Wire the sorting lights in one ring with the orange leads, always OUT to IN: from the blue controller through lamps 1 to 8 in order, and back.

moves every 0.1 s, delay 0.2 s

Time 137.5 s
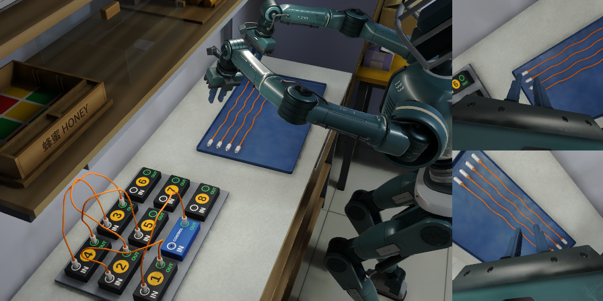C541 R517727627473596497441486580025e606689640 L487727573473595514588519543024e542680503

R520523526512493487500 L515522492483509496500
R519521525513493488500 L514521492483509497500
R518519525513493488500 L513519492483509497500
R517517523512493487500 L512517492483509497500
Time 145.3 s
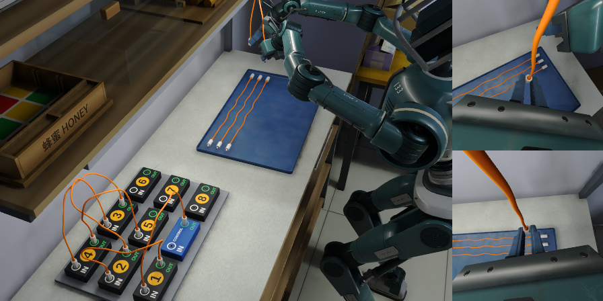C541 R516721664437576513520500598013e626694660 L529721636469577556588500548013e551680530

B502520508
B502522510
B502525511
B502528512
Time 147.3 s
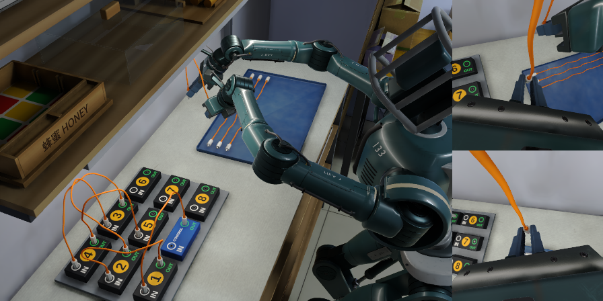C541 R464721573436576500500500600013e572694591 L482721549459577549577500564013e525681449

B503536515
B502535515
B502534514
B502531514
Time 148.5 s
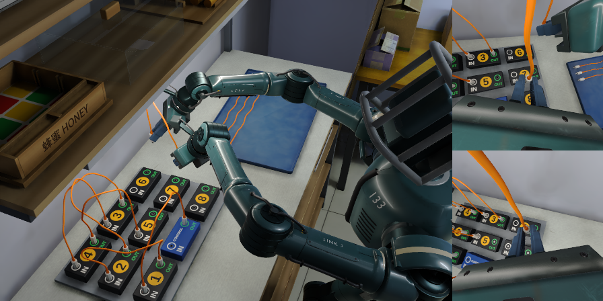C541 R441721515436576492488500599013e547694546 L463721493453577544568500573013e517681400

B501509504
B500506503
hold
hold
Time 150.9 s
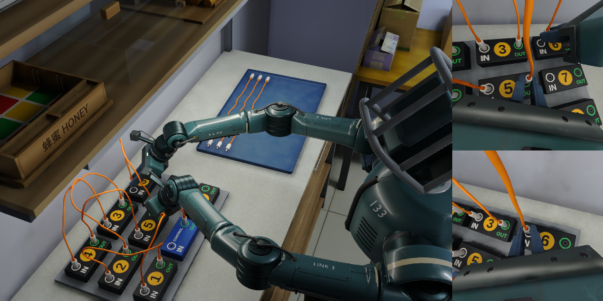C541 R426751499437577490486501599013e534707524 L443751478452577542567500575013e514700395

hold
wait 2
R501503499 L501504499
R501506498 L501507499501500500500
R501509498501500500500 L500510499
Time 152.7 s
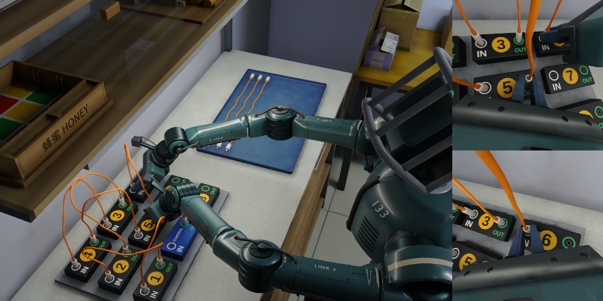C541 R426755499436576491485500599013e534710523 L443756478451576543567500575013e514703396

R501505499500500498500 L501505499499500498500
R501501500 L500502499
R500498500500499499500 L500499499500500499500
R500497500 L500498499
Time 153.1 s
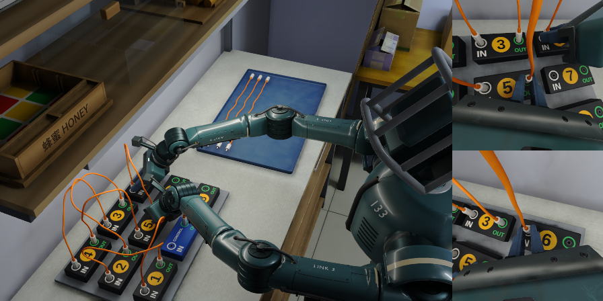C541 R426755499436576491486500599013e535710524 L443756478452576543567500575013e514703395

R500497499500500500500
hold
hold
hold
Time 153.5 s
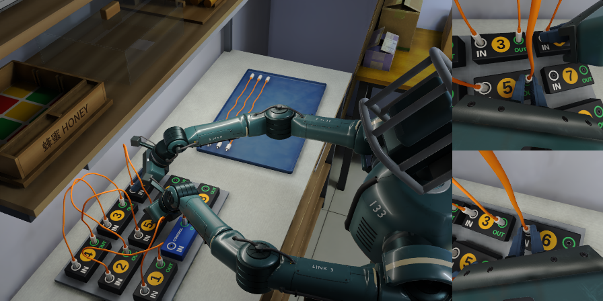C541 R426755499437577490485500599013e534709524 L443756478452577543567500574013e514703395

hold
hold
R500497500500500501511 L500498500500499501511
hold
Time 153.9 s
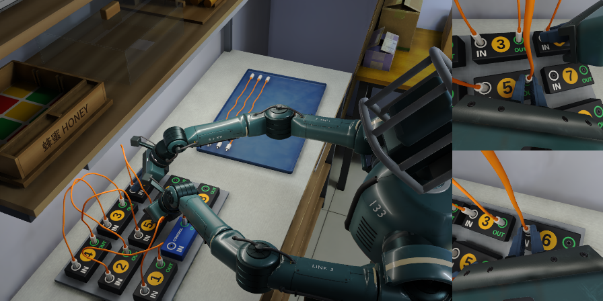C541 R426755499437577491485500599013e534709523 L443756478452577543567500574013e514703395

L501500500500500500500
R501503501
R502500501 L502499500
R508485501 L510485499
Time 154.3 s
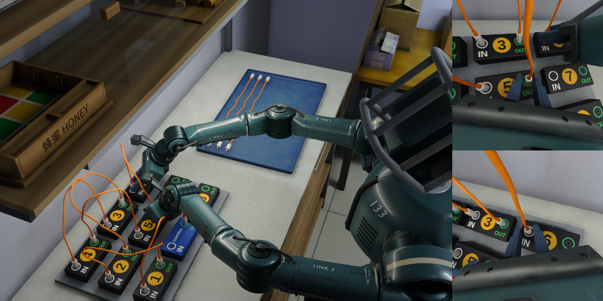C541 R426754499436576491485500599024e534709524 L443755478452576543566500575024e514702395

R513470501 L517469498
R511460501 L519460504
R505459500 L516459511
R500456500 L509457510
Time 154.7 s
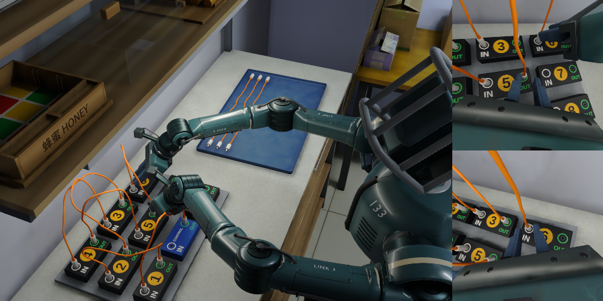C541 R430746499436576491485500599024e536706528 L448747478452576543566500575024e513698391

R499453500 L503454504
R500452499499500500500 L500452500
R500452499 L500452500
R500451500 L500452500
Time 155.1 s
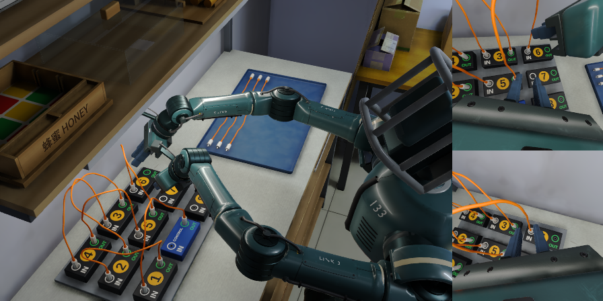C541 R430727499436577491485500599024e537697529 L451728481452576543566500575024e514688392

R501453500 L499453500
R501461499 L499460500
R500471500 L500471501
R500485500 L500485500
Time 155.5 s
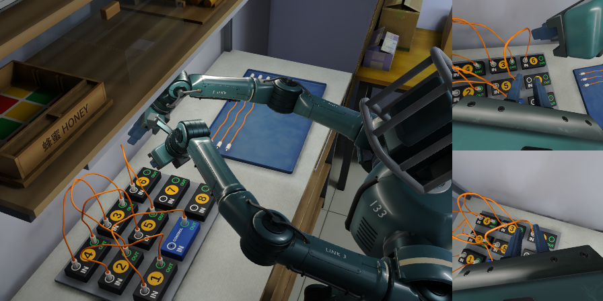C541 R431707499436576490485500599024e536687525 L451707481452576543566500575024e517679394

hold
hold
hold
hold
hold
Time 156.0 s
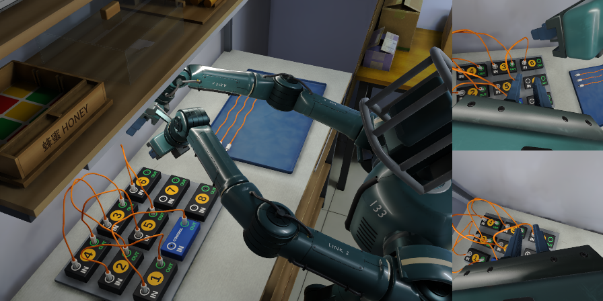C541 R431701499436577491485500599024e535683522 L452702481452577543566500575024e519676396

R499501500
hold
hold
R500500500
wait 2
B500497499
B499493497
L500500501 B498488495
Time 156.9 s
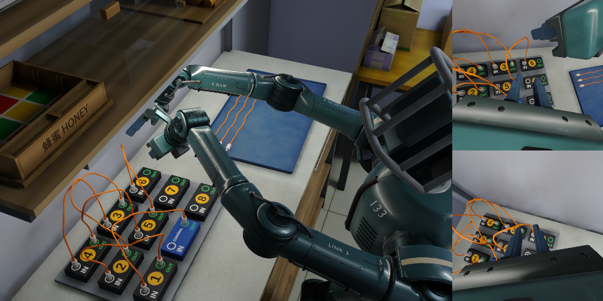C541 R430701499436577491485500599024e535683522 L452702481452576543566500575024e518676396

B498483493
B497478491
R500500501 B497474490
B496471488
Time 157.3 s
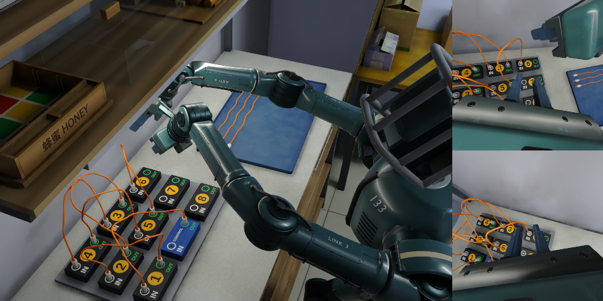C541 R433701506436577492487500599024e538683527 L453702487453576544567499574024e519676402

B496468487
B495466486
B495464486
B495462485
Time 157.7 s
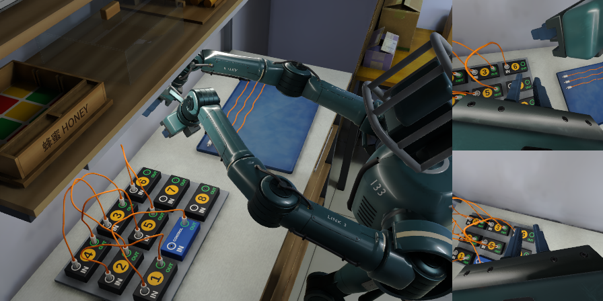C541 R438701524436577494490500600024e544683541 L458702505454576545570499572024e521676417

B495462485
B495463485
B495464485
B495465485
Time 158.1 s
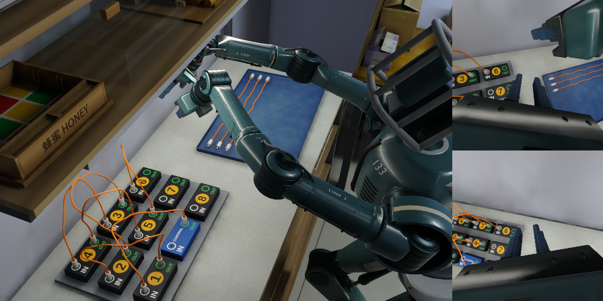C541 R447701547436576497495500600024e553683560 L466702527456577547573500569024e525676436

B495467486
B496470488
B496474490
B497478491
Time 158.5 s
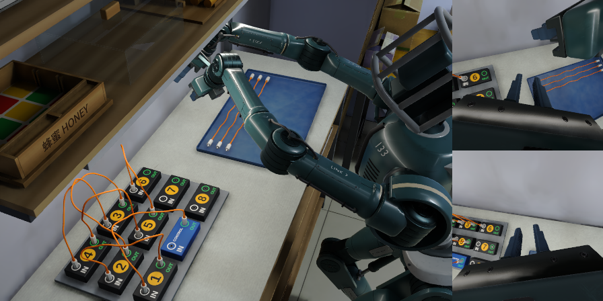C541 R456701569436576499499500600024e563683577 L474702547458577549576500565024e529676454

B498482493
B499487495
B499492497
hold
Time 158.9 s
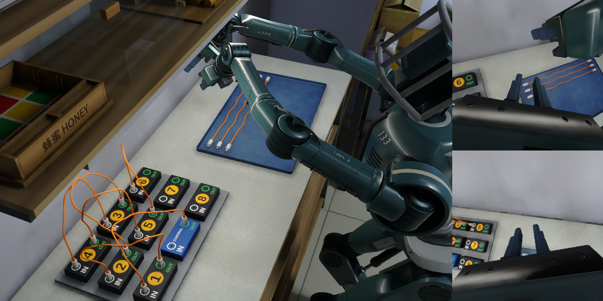C541 R463701582436576501502500600024e570683587 L480702561459576550578500563024e533676466

B500497498
B500493497
L500500501 B500488495
B500483493
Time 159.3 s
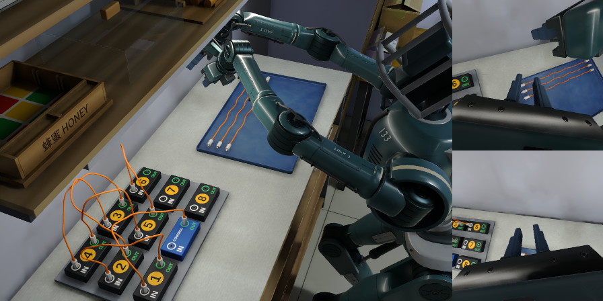C541 R464701585436576502502500600024e571683590 L482702564460576550578500563024e533676469

B501478491
B501474490
B501471488
B501468487
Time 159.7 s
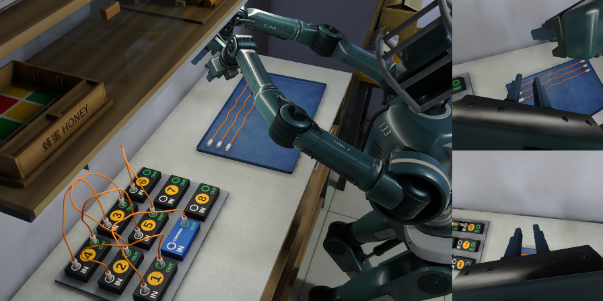C541 R468701595436577503504500600024e575683597 L485702573461576551579499561024e535676477

B501466486
B501464486
B500463485
B500462484
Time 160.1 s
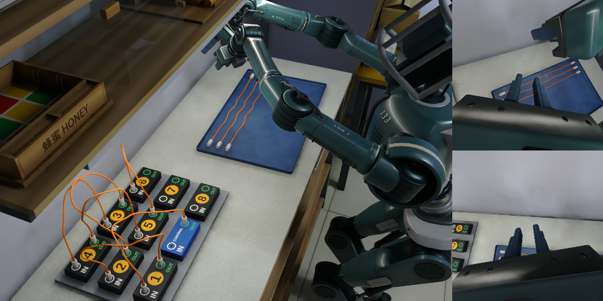C541 R475701614436576505508500600024e583683612 L492702591463576553581500558024e538676494

B501462484
B501463485
B501464486
B501466486
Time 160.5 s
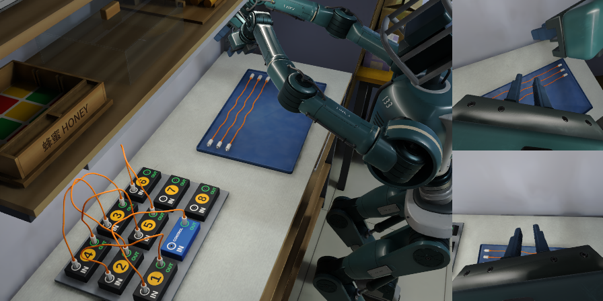C541 R486701636436576508513500599024e593683630 L501702613465576554584500554024e543676513

B501469487
B500473489
B500477491
B501481492
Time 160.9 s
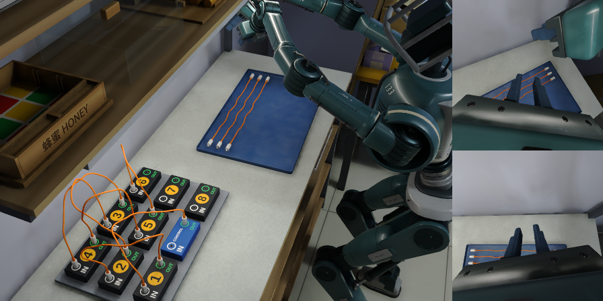C541 R496701656436576511517500599024e603683645 L511702632468577556586500551024e548676531

B501486494
B500490496
hold
hold
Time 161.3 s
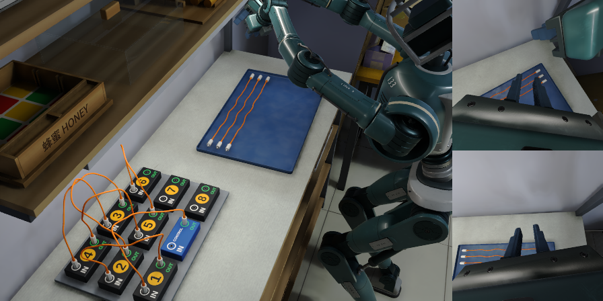C541 R502701668437576512519500598024e609683654 L516702643469577556587500549024e552676541

hold
hold
hold
hold
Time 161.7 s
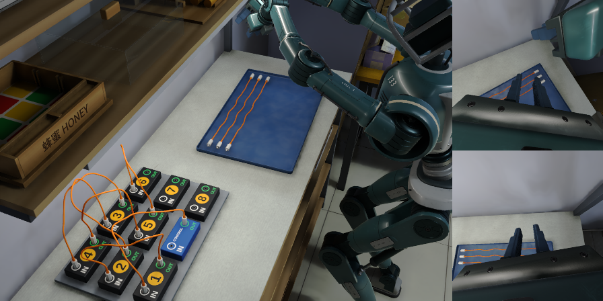C541 R503701669437577513519500598024e610683655 L517702644469576557587500548024e552676542

hold
R506513497503496494500 L495513483494502500500
R512526494506491489500 L491525467488505499500
R514531493507489486500 L488531460485506499500
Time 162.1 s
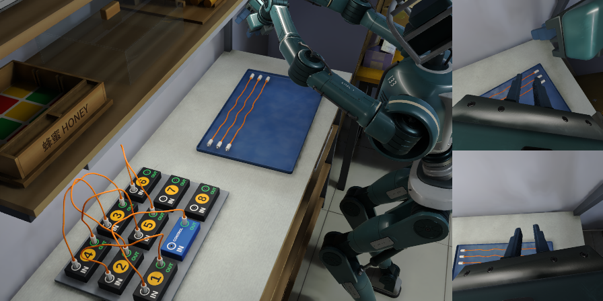C541 R504701669437577513519499598024e610683655 L517702644469577556588500548024e552676542

R514529493507489486500 L489530461485506499500
R515528494508490486500 L490528462485506499500
R515528495508490486500 L490527463485506499500
R514527496507489486500 L490526464484506499500
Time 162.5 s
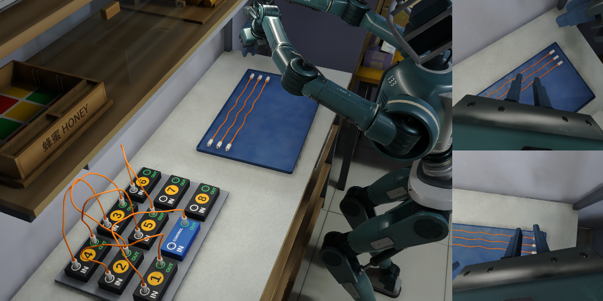C541 R510714666451586513502486599024e610686656 L513715627475588541591508540024e546678534

R513525496507489486500 L490525465484506499500
R513524496507490486500 L491523467485506499500
R512523496507490486500 L491523468485506499500
R512522497507490486500 L492522469485506499500
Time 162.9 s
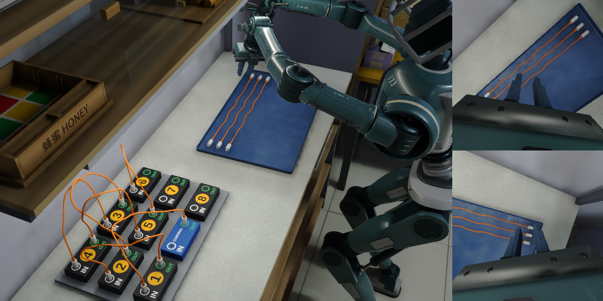C541 R516725665467593518483475595024e609688655 L509726612479595522595514529024e543681529

R512521498507490486500 L492521469485506499500
R512519498508489486500 L492519470485506499500
R511518499508489486500 L492518471485506499500
R511518499507490486500 L492517473485506499500
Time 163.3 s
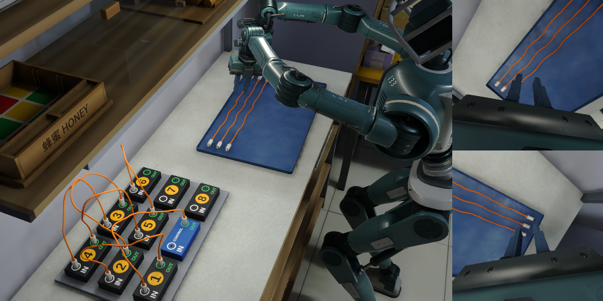C541 R521735663483595525463470588024e606691653 L506735599483598503597517517024e542684527

R510517500507490486500 L492517474485506499500
R510515501507490486500 L493515475485506499500
R510514500507490487500 L494514476485506499500
R509514501507489487500 L494513477485506499500
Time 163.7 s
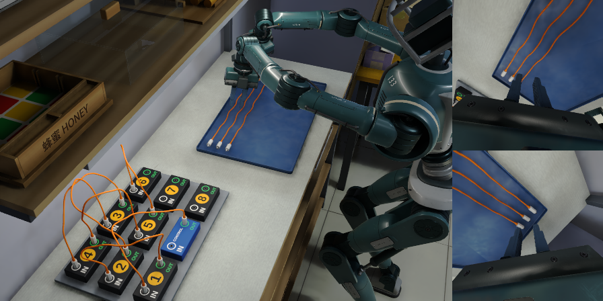C541 R525742664497594535444470577024e603693649 L503742587484597482599517504024e542686528

R509513501508489486500 L495513479485506499500
R508511502508490486500 L494511480485506500500
R508510503507490486500 L494510480485506500500
R508509503507490486500 L495509481485506499500
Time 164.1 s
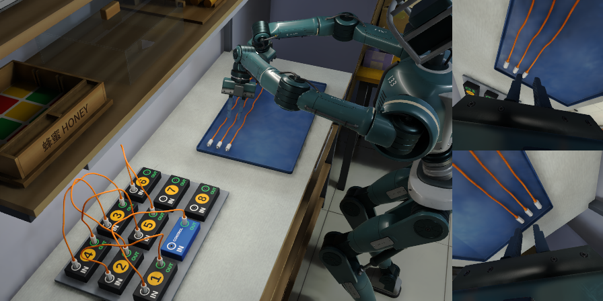C541 R529748664509588546427474564024e600695646 L501748577484591463599514492024e542689530

R507509503508490486500 L495508483485506499500
R506507504508489486500 L495507484485506499500
R506506504507489486500 L496506485485506499500
R506505504507490486500 L496505486485506499500
